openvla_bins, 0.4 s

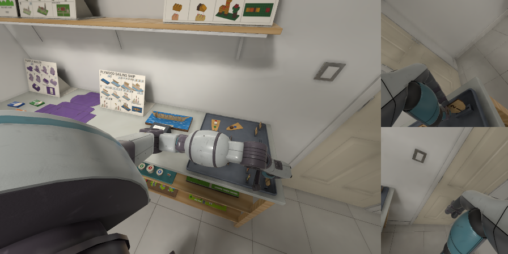R 556 38 167, 0 72 70, 74 -47 49, 119, tips 21 -14 152, 30 130 154, 6 130 155. L 369 226 596, 18 51 84, -98 3 19, 0, tips 22 -47 153, 25 -66 155, 9 -54 84. Base. Head 48 44. Camera 639, 0 -72 -69

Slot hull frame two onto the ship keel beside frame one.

128 128 128 128 128 128 255 128 128 128 128 128 128 128 128 128 119 87 100 128 128 128 0 128 128 128 128 128 128 128 127 127 128 128 128 128 128
